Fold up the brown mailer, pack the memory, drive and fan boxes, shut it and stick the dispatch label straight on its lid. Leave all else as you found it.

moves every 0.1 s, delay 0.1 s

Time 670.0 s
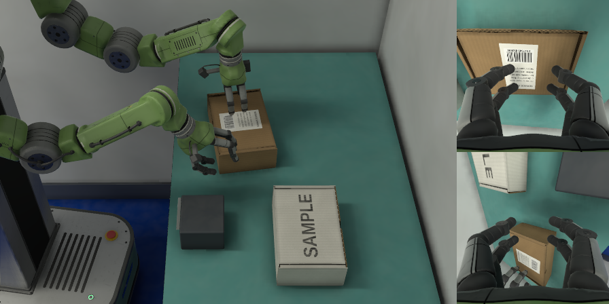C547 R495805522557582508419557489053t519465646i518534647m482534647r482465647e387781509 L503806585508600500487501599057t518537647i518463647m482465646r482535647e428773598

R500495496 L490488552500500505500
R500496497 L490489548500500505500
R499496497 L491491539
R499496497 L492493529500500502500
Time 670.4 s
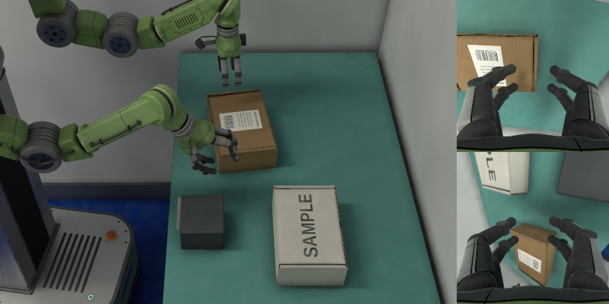C547 R495803520557582508419557489053t519465646i518534647m482535647r482465647e388780509 L499801606502600500487501599054t518535647i518464647m482465646r482535647e426767606

L495495517500500502500
L497498507
hold
hold
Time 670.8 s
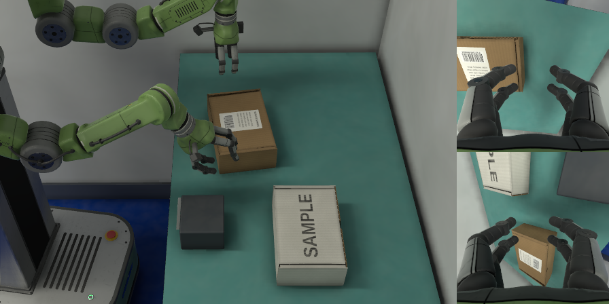C547 R495803520557582508419557489053t519465646i518535647m482535647r482465647e388780509 L498800612500600499487501599054t518535647i518465647m482465646r482535647e426765608

hold
L499499500
hold
R498498499 L499499501
hold
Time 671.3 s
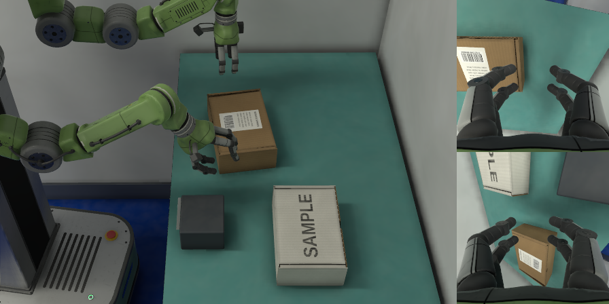C547 R495803520557582508419557489053t519465646i518535647m482535647r482465647e388780509 L498800612500600500487500599054t518535647i518465647m482465646r482535647e426765608

hold
R499500500
hold
hold
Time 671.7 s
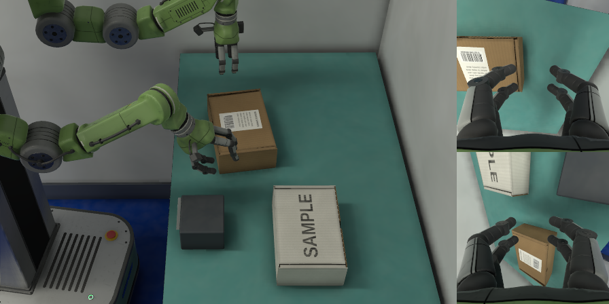C547 R495803520557582508419557489053t519465646i518535647m482535647r482465647e388780509 L498800612500600500487500599054t518535647i518465647m482465646r482535647e426765608

hold
hold
hold
hold
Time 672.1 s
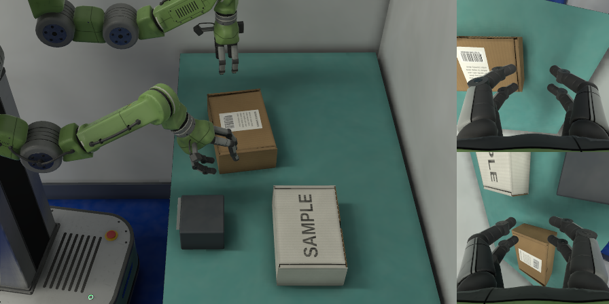C547 R495803520557582508419557489053t519465646i518535647m482535647r482465647e388780509 L498800612500600500487500599054t518535647i518465647m482465646r482535647e426765608

done
